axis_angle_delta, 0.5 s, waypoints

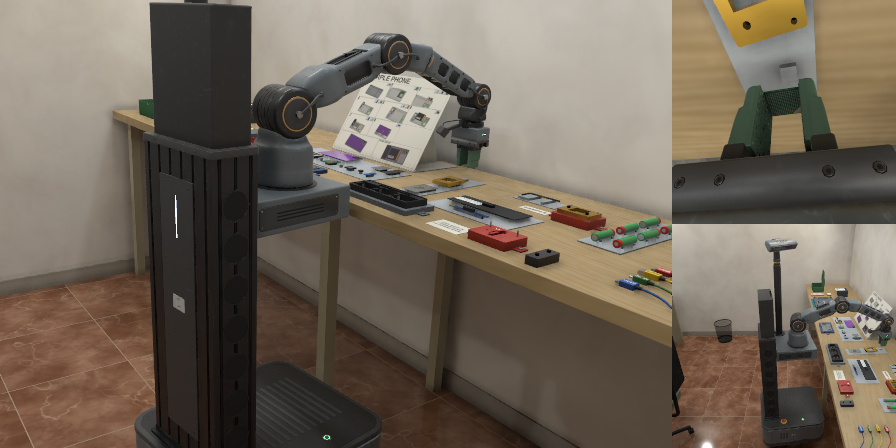R 663 -95 60, 1 0 -100, 8 100 0, 26. Base. Camera -894 -1142 422, 67 68 -29, 72 -69 4

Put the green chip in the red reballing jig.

position: -3.5 -8.0 2.6; rotation: -0.11 -0.11 -0.99 0.5; gripper: 2.4
base: 0.0 0.0 0.0
